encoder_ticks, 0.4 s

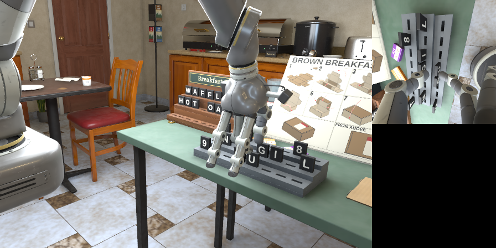R joints 84 39 67 117 141 -43 25, 554 -244 88, 33 -2 -95, -94 6 -33, 22, tips 0 -24 176, 30 123 159, 0 22 178, -30 125 157. Torso joints 651. Base. Camera -73 -571 340, 72 63 -29, 66 -75 1
3007,2493,2815,3375,3648,1559,2338,22,0,-24,176,30,123,159,0,22,178,-30,125,157,651,0,0,2048

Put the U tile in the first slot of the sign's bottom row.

2992,2501,2792,3380,3623,1579,2347,13,0,-18,176,30,125,157,0,17,178,-30,124,157,651,0,0,2048
